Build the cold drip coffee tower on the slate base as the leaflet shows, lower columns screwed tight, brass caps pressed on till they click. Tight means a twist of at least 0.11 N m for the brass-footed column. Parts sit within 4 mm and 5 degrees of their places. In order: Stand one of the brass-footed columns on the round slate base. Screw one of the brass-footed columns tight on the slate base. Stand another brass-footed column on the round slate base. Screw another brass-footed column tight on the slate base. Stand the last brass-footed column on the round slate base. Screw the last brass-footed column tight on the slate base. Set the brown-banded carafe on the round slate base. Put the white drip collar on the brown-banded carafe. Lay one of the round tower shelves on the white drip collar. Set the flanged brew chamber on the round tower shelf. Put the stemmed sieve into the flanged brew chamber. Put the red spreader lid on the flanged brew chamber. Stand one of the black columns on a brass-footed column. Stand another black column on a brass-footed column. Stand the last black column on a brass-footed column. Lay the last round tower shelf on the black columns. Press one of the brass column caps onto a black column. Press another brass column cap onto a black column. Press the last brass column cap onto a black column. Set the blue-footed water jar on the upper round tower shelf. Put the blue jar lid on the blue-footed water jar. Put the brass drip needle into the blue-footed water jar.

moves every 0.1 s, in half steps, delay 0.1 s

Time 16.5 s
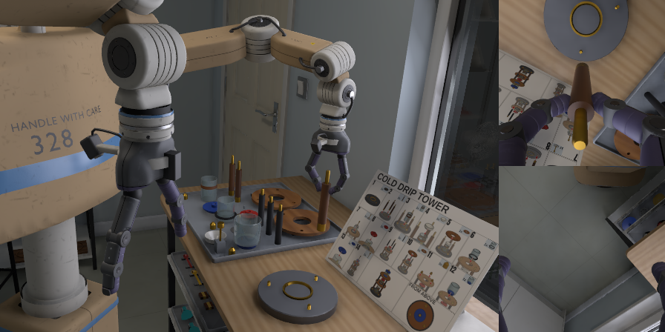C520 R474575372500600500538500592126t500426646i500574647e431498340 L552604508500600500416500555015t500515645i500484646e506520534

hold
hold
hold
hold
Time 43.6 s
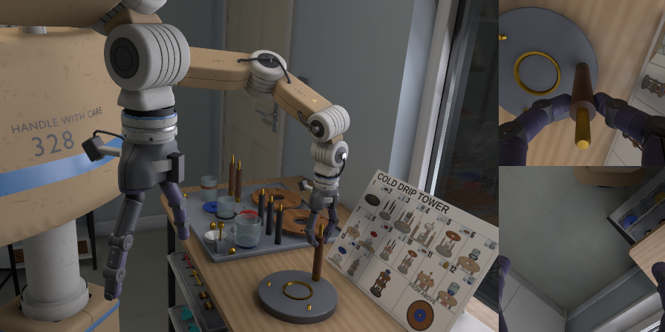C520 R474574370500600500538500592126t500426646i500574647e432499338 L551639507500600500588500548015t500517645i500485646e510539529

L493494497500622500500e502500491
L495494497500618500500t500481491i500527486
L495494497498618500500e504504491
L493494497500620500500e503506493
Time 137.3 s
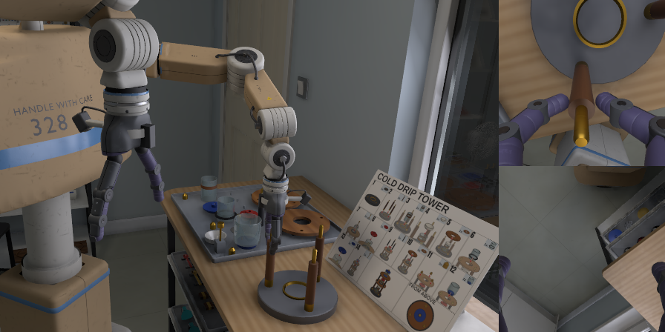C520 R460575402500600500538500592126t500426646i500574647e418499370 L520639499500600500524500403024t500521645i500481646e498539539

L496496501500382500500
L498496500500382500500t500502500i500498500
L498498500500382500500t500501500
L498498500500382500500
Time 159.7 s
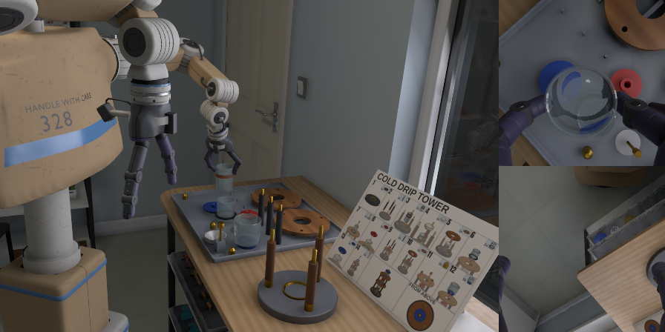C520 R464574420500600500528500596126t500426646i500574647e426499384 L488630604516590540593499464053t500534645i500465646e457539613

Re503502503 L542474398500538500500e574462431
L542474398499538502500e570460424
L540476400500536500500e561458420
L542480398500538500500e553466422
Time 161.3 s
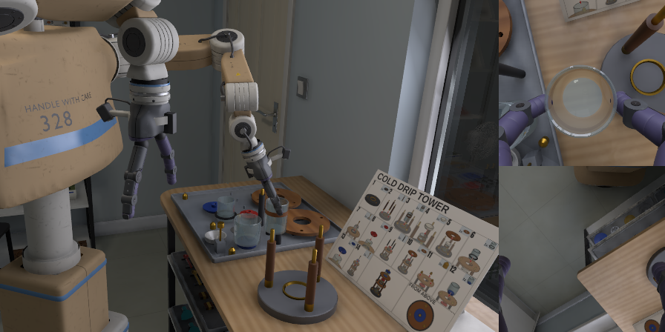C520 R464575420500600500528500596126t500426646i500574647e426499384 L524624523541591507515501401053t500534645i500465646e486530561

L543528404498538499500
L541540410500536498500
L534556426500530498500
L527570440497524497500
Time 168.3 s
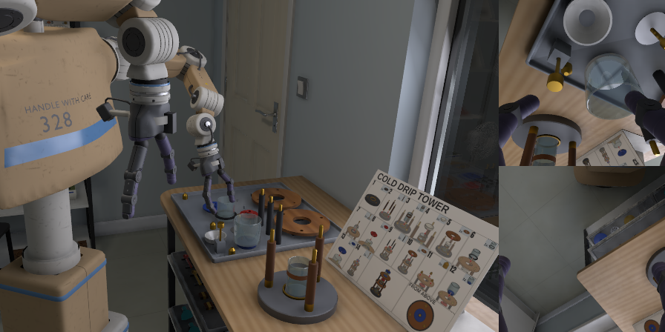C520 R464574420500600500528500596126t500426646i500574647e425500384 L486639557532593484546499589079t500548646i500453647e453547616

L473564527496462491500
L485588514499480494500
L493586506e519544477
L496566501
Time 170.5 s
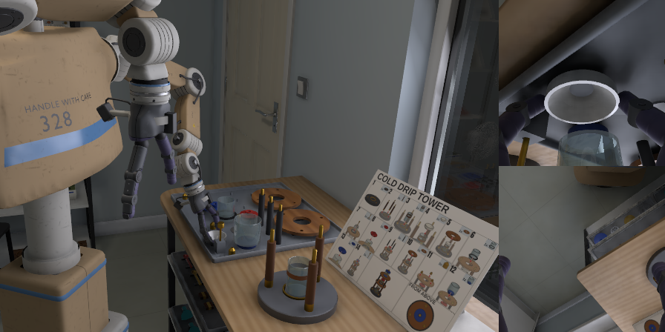C520 R465575420500600500528500596126t500426646i500574647e426500384 L482668562541591490523500597062t500540646i500461647e453562611

Lt500470492i500540486
L498494499
L498470500t500468491i500542485
L500440500
L500412498
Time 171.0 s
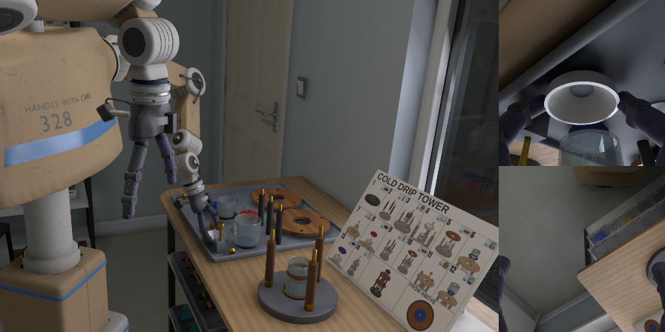C520 R465575420500600500528500596126t500426646i500574647e426500384 L482666562541591490523500597058t500538646i500463646e453561612

L502396491
L510390481500502500500
L521394468500504500500
L540410452500506500500
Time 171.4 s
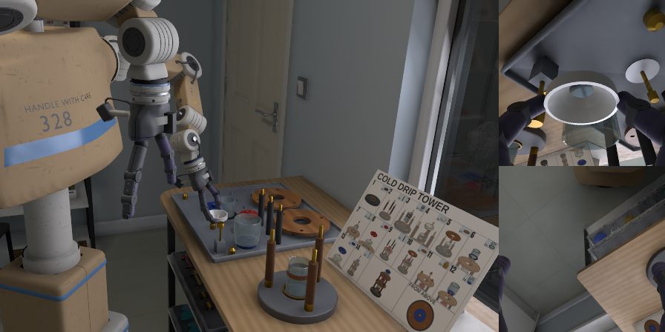C520 R464574420500600500528500596126t500426646i500574647e426500384 L483647561541591490524500597058t500537646i500463646e449551617

L553430436500508502500e581482444
L563446426502510501500e592484427
L567452418502512500500e586480420
L568458414502512500500
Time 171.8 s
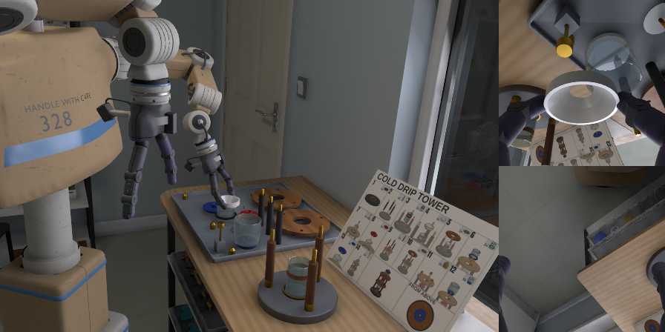C520 R465575420500600500528500596126t500426646i500574647e426500384 L493632549540591487530501595058t500537646i500463646e462547609

L564460415502512500500
L564460415502512500500
L566460413500512500500
L566464413500512500500
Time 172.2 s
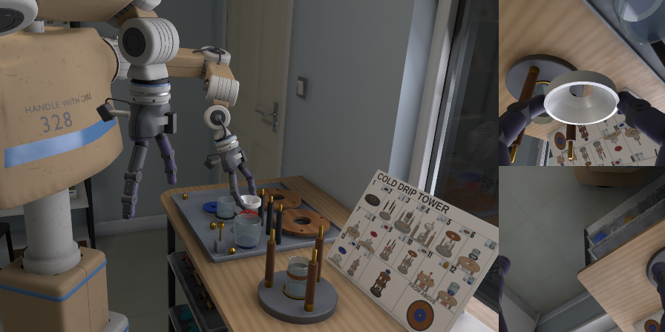C520 R464575420500600500528500596126t500426646i500574647e425500384 L507624532539591484538500592058t500537646i500463646e475543593

L566470415500512500500
L568484412500514498500
L568502412500514498500
L566522415500512498500e521512405
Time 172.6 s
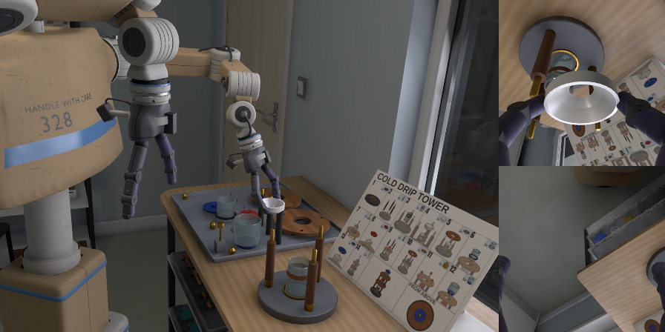C520 R464575420500600500528500596126t500426646i500574647e425500384 L523619512537591480547500588058t500537646i500463646e484542573

L560540424500510498500
L551564437499510496500
L536582452499508496500
L521576475
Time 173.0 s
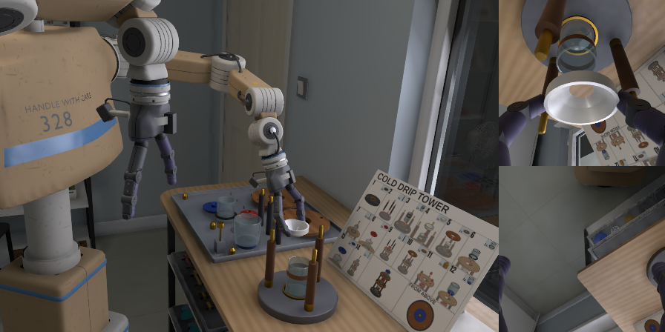C520 R465575420500600500528500596126t500426646i500574647e425500384 L535630496535591478554500584058t500537646i500463646e486548555

L508560490
L500536500500500498500
hold
hold
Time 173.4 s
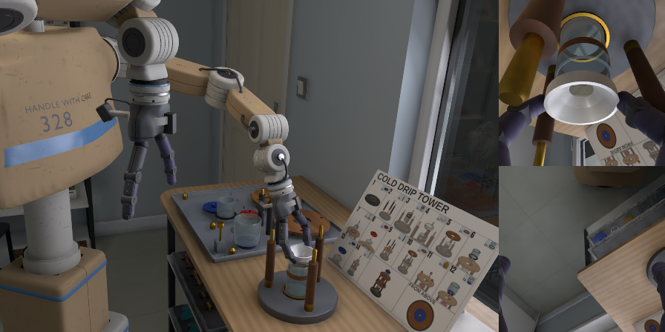C520 R464575420500600500528500596126t500426646i500574647e425500384 L538640494535591477555500584058t500537646i500463646e485554551

hold
hold
L497498503
L495498505
hold
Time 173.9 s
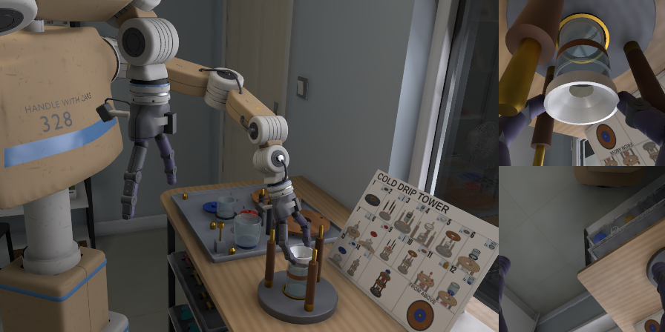C520 R464575420500600500528500596126t500426646i500574647e425500384 L538641494535591477555500584058t500537646i500463646e485554552

L497496503
hold
hold
L498498500
L498504500
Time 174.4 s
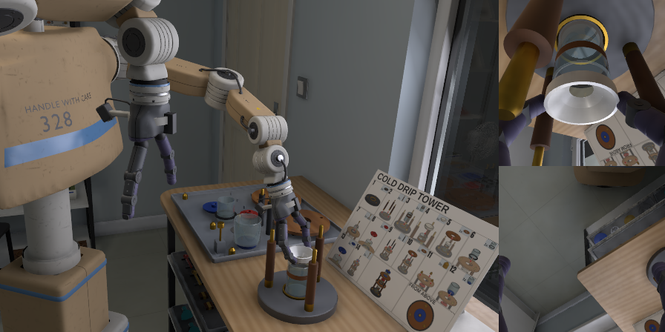C520 R464575420500600500528500596126t500426646i500574647e425500384 L538641494535591477555500584058t500537646i500463646e485554552

L498508500
L496508501
L496506501
L497506503
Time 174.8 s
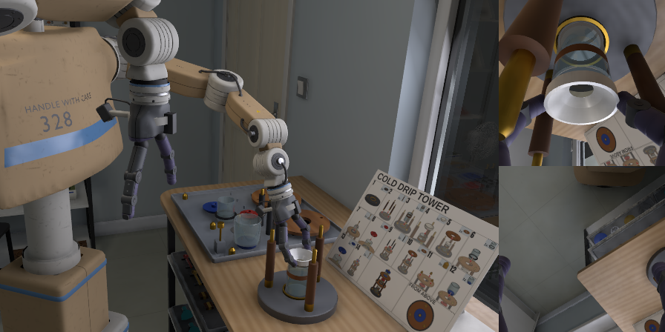C520 R464575420500600500528500596126t500426646i500574647e425500384 L538643494535591477555500584058t500537646i500463646e484555551

L499506502
L498506500
L496506501
L496504501
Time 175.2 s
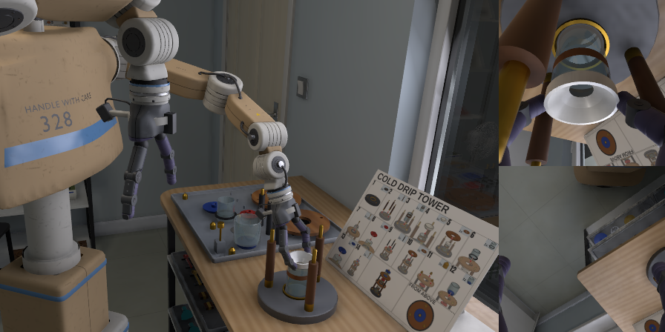C520 R464575420500600500528500596126t500426646i500574647e425500384 L538645494535591477555500584058t500537646i500463646e484557551

hold
hold
L496496501
hold
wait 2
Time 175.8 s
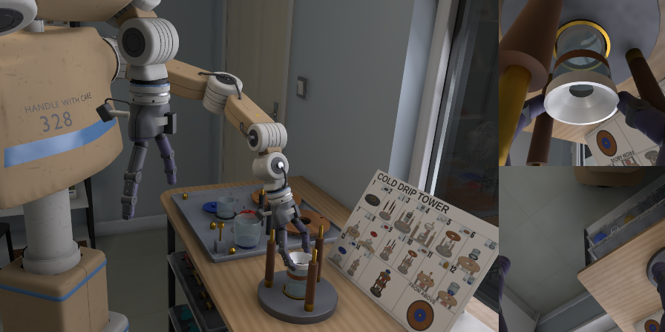C520 R465575420500600500528500596126t500426646i500574647e425500384 L538645494535591477555500584058t500537646i500463646e484557551

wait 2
L497496503t500481496i500527494
Lt500497500i500505500
Lt500502500i500499500
L498496500t500504500i500497500
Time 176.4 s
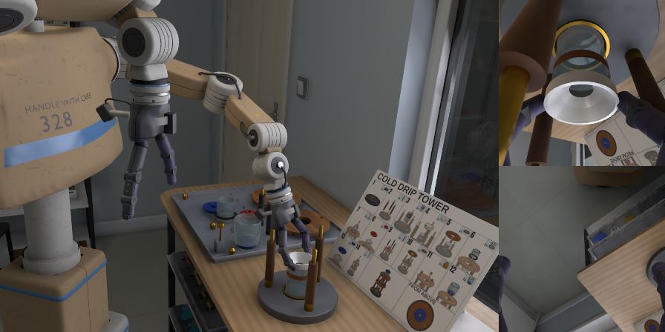C520 R464575420500600500528500596126t500426646i500574647e425500384 L538645494535591477555500584060t500539646i500462647e484557551

Lt500506500i500494500
Lt500506500i500494500
Lt500503500i500496500
L496492501t500504500i500496500
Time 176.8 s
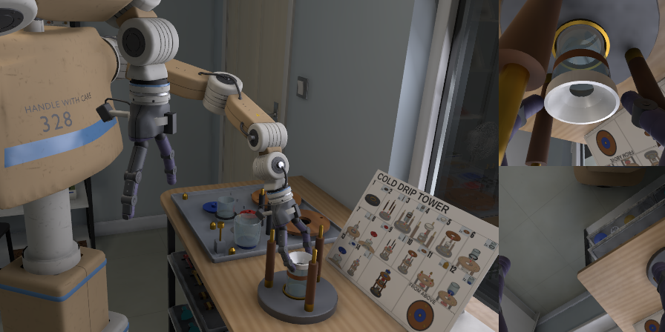C520 R464575420500600500528500596126t500426646i500574647e425500384 L538645494535591477555500584073t500545646i500456647e484557551

L496470501
L497442503t500500501i500500499
L498420509t500498500i500501500
L498412519500498500500t500498500
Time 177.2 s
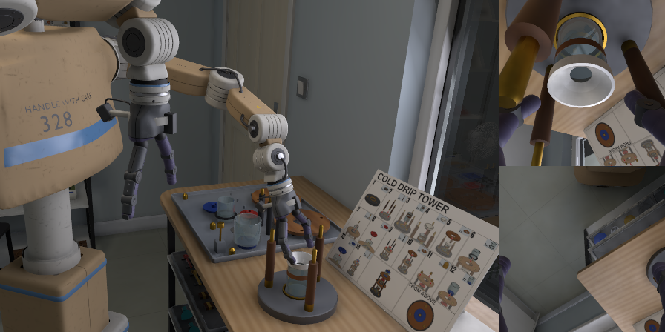C520 R464575420500600500528500596126t500426646i500574647e425500384 L538638495536591477555500584076t500547646i500454646e485554553

L503428547500494498500
L505458575500490498500
L508480597498486499500
L511494608498486499500
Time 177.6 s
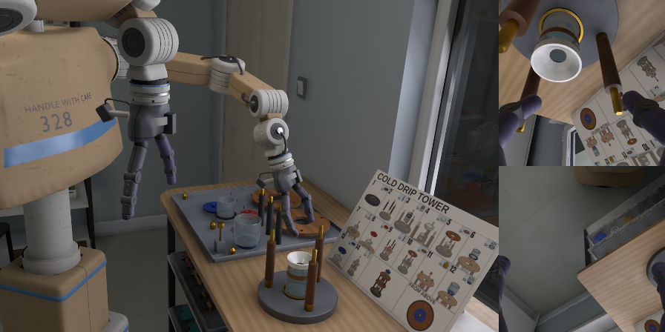C520 R464575420500600500528500596126t500426646i500574647e425500384 L539626505538590479550499586074t500545646i500455647e485546563

L512504614499486496500e481498578
L510508613499486496500
L510508611499484496500
L509508609498486499500
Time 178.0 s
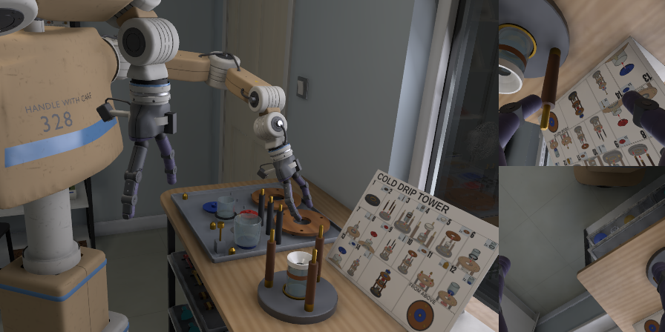C520 R464575420500600500528500596126t500426646i500574647e425500384 L542627529542589482541499591074t500545646i500455647e481546581

L509508607497486497500
L510508611499486496500
L509508609499486496500
L511506608499484496500
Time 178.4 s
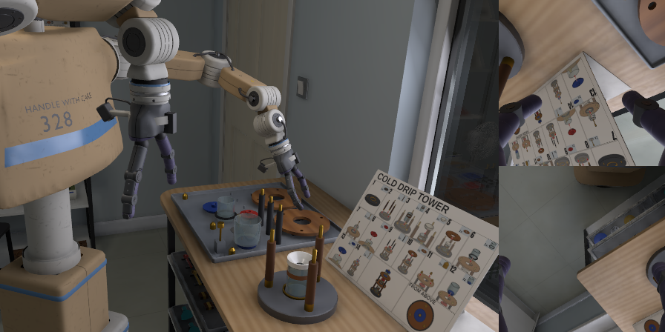C520 R464574420500600500528500596126t500426646i500574647e425500384 L544629551546588485532500595074t500545646i500455647e474547595

L511506608499484496500e473498535
L509508609499486496500e474500531
L511506606501486494500e477502526
L509506609501484494500e482504521
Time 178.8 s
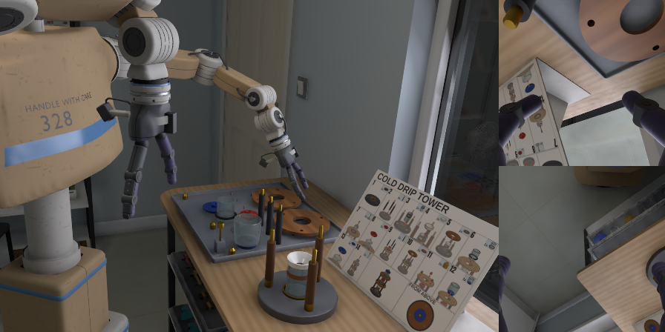C520 R465574420500600500528500596126t500426646i500574647e425500384 L547632574549586489521500598074t500545646i500455647e468547603

L511506606499486496500
L508508605499486496500
L509510601501486496500
L508512595501486496500
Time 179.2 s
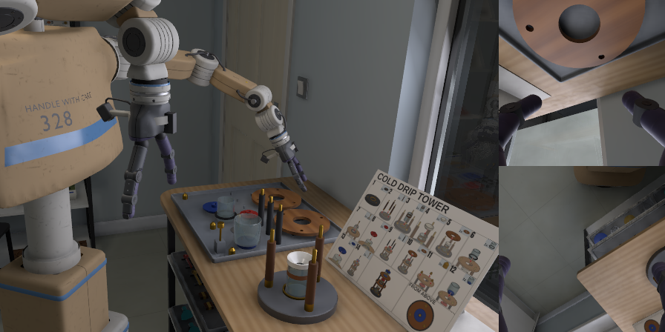C520 R465575420500600500528500596126t500426646i500574647e425500384 L550634597553585494511500599074t500545646i500455647e464548607

L504522563
L500532535501494498500
L498522511
L496506501
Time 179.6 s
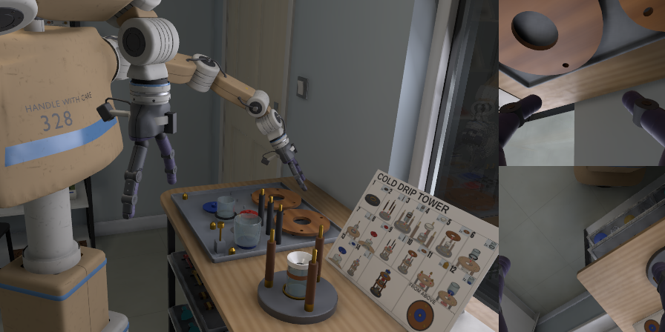C520 R465575420500600500528500596126t500426646i500574647e425500384 L551640609554584497506500600074t500545646i500455647e464552606

L496496499
hold
L498496499
R498508499e501508506 L498506499e503518495
R498524499e501524506 L497522497e499540496
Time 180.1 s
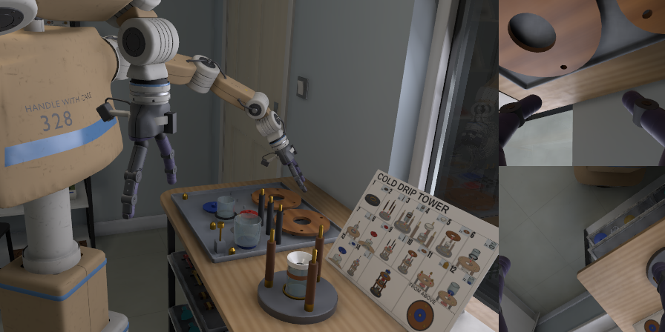C520 R464574420500600500528500596126t500426646i500574647e425500384 L551640609554584498505499600074t500545646i500455647e464552605

R496540499e503542503 L495538497e497562497
R496550499e506550501 L496548499e498570492
R495552497e506550501 L496550499e502566489
R495546497e504546501 L498542499e502558491
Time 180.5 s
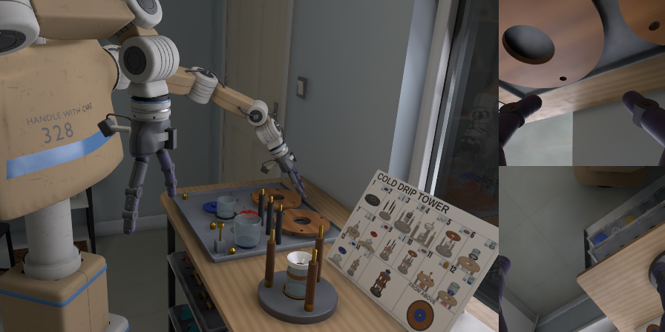C520 R465582420500600500527500596126t500426646i500574647e426507384 L551648609554584498505499600074t500545646i500455647e463563605

R496542499e503544503 L497538497e503556493
R496538499e503542503 L498536499e501554496
R496530499e501538506 L495530497e500550498
R498516499e501526506 Le498536499
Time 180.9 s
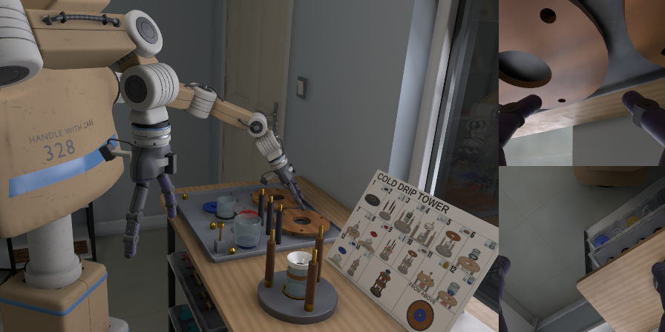C520 R464592420500600500528500596126t500426646i500574647e426516383 L552657609554584498505499600074t500545646i500455647e463574605

hold
hold
hold
hold
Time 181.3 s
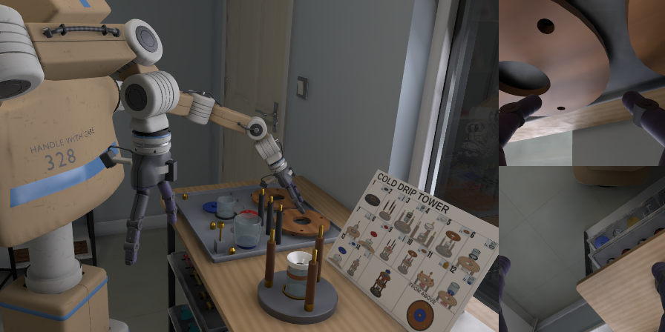C520 R465594420500600500528500596126t500426646i500574647e426519384 L551659609554584498505499600074t500545646i500455647e462578606

L497514497
L497530497498500499500t500496500i500506500
L495536497t500490500i500512500
R496498499 L495530497t500488500i500512500
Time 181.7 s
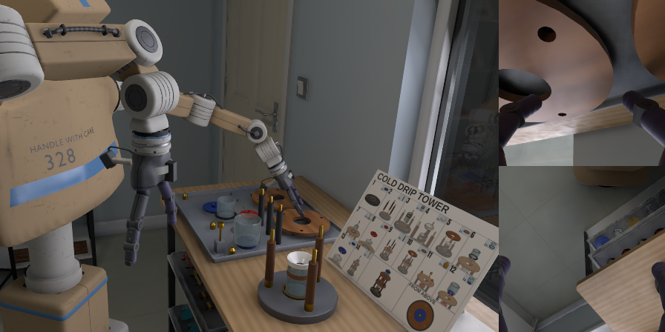C520 R465594420500600500528500596126t500426646i500574647e426519384 L552664609554584497505500600069t500543646i500457647e463581603

L496516499t500497500i500502500
L495506497t500493499i500512498
L496498499t500482496i500528493
Lt500471491i500542484
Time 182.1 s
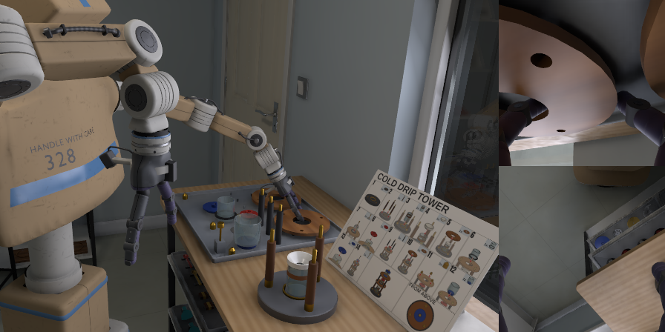C520 R464594420500600500528500596126t500426646i500574647e426519384 L551667609555584497505501600058t500537646i500463647e464583602

Li500540485
Lt500469490i500543483
L497494497t500470491
L497494495
hold
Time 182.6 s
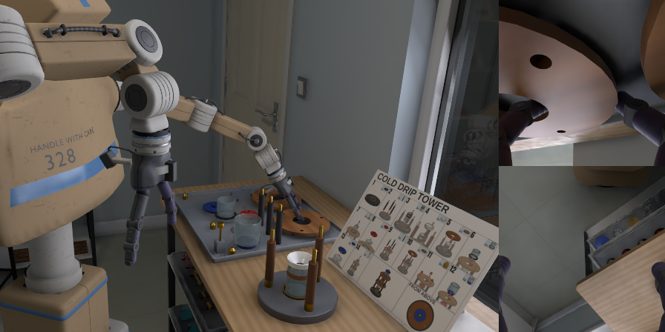C520 R464594420500600500528500596126t500426646i500574647e426519384 L551668609555584497505500600054t500536646i500465646e464583602

hold
hold
L495466497
L495436495
L493404487
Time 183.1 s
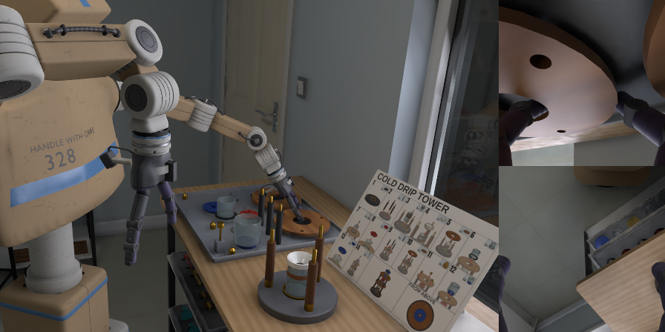C520 R465594420500600500528500596126t500426646i500574647e426519384 L552664608555584497505500600054t500535646i500465646e462580605

L492390473498498500500
L488388460498496500500
L487394444498496500500
L485408426500494500500
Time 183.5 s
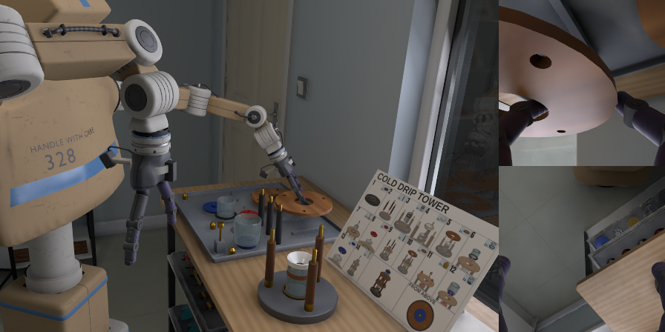C520 R464594420500600500528500596126t500426646i500574647e425519384 L550646604555584498503500600054t500535646i500465646e458572611

L483422410500492500500
L480440396498490500500
L478454390499488502500
L477464386499488502500
